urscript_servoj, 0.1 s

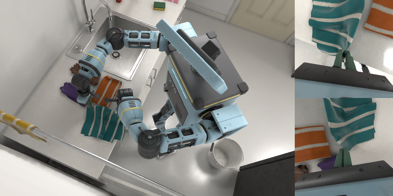R joints 91 31 -93 74 96 -74 -103, 544 -161 988, 0 22 -97, 57 80 19, 3. L joints 101 1 -108 95 81 -77 59, 392 -53 984, 20 6 -98, -58 -80 -17, 11. Torso joints 521. Base. Camera 472 400 2173, -21 -38 -90, -94 34 7
servoj([1.5833, 0.5329, -1.6187, 1.2852, 1.6816, -1.2948, -1.8061]) # right
rq_move(249) # right
servoj([1.7653, 0.0156, -1.8775, 1.6570, 1.4215, -1.3363, 1.0330]) # left
rq_move(229) # left
set_torso([0.521])
set_base([0.000, 0.000, 0.0000])

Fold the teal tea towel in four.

servoj([1.5913, 0.5397, -1.6098, 1.2896, 1.6885, -1.2985, -1.7928]) # right
rq_move(254) # right
servoj([1.7944, 0.0117, -1.8877, 1.6613, 1.4426, -1.3347, 1.0249]) # left
rq_move(239) # left
set_base([0.000, 0.000, -0.0003])
